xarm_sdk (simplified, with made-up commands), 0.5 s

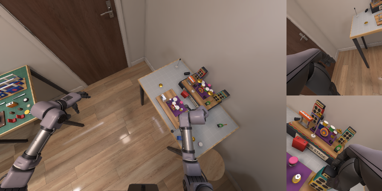R 384 -368 938, 0 0 -100, 53 -85 0, 18, tips 15 29 125, 22 62 126, 5 62 126, -12 43 56, -28 40 51. L 419 392 1031, 0 0 -100, -93 37 0, 96, tips 15 12 123, 26 -105 124, 5 -106 125, -16 -106 122, -40 -102 103. Base. Head 0 69. Camera 216 0 1707, 36 0 -93, 0 -100 0
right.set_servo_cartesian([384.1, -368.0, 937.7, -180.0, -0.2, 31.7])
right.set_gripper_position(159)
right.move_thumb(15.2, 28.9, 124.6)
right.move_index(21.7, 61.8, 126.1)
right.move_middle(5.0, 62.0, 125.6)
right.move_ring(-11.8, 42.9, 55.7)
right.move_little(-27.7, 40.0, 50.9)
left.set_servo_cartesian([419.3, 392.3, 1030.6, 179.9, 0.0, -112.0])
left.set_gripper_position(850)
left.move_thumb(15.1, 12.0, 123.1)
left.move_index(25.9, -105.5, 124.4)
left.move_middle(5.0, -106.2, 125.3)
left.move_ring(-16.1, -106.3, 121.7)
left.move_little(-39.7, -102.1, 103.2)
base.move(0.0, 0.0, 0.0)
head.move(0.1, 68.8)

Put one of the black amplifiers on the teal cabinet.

right.set_servo_cartesian([383.9, -368.0, 937.7, -180.0, -0.2, 31.7])
right.set_gripper_position(215)
right.move_thumb(15.1, 25.1, 124.7)
right.move_index(21.8, 64.8, 125.5)
right.move_middle(5.0, 65.8, 125.0)
right.move_ring(-11.7, 41.3, 56.2)
right.move_little(-27.6, 38.6, 50.9)
left.set_servo_cartesian([419.4, 392.4, 1030.7, 179.9, 0.0, -112.0])
left.move_thumb(15.0, 11.9, 123.1)
left.move_index(25.9, -105.4, 124.4)
base.move(0.2, 0.0, 0.0)
